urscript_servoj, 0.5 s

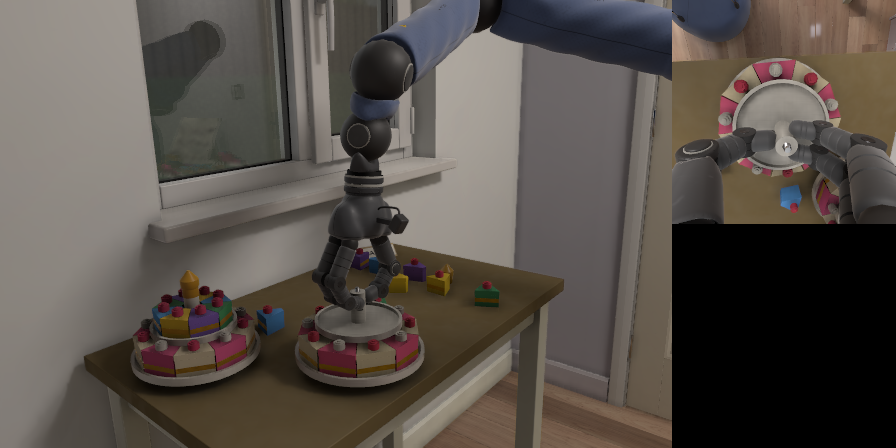R joints 111 21 -114 104 -64 12 120, 757 1 100, 6 9 -99, 60 79 10, 11, tips 0 -19 158, 15 15 160, -15 15 160. Torso joints 592. Base. Camera 595 790 441, 23 -94 -25, -97 -23 -4
servoj([1.9312, 0.3717, -1.9944, 1.8144, -1.1185, 0.2052, 2.0908])
rq_move(236)
set_thumb([0.000, -0.019, 0.158])
set_index([0.015, 0.015, 0.160])
set_middle([-0.015, 0.015, 0.160])
set_torso([0.592])
set_base([0.000, 0.000, 0.0000])

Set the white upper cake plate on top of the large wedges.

servoj([1.9259, 0.3726, -1.9953, 1.8152, -1.1159, 0.1977, 2.0905])
rq_move(217)
set_thumb([0.000, -0.024, 0.158])
set_index([0.015, 0.022, 0.160])
set_middle([-0.015, 0.022, 0.160])
set_base([0.000, 0.000, -0.0002])
